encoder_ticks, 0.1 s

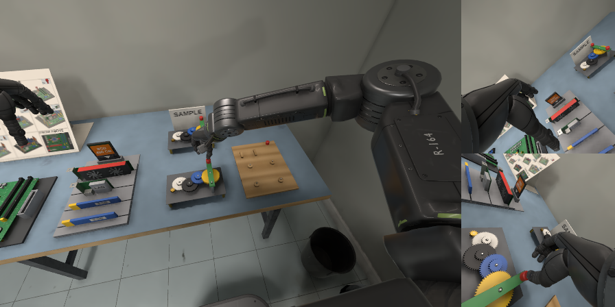R joints 102 30 -111 105 66 -46 54, 535 -16 108, 0 0 -100, 83 56 0, 24, tips 12 21 104, 20 57 105, 5 57 105, -8 34 55, -18 33 48. L joints -18 122 31 113 97 -58 43, 500 306 302, 0 0 -100, -100 0 0, 81, tips 13 10 103, 18 -89 104, 3 -90 105, -11 -90 102, -24 -88 86. Torso joints 713. Base. Head -12 47. Camera 132 -15 533, 66 -14 -73, -21 -98 0
3206,2386,782,3240,2794,1521,2665,24,12,21,104,20,57,105,5,57,105,-8,34,55,-18,33,48,1847,3431,2396,3329,3153,1391,2534,81,13,10,103,18,-89,104,3,-90,105,-11,-90,102,-24,-88,86,713,0,0,2048,1912,2583

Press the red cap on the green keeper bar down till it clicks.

3196,2382,779,3234,2781,1526,2670,23,12,21,104,20,57,105,6,57,105,-8,34,55,-18,33,50,1846,3431,2396,3328,3153,1392,2534,81,13,10,103,18,-89,104,3,-90,105,-11,-90,102,-24,-88,86,713,0,0,2048,1913,2582
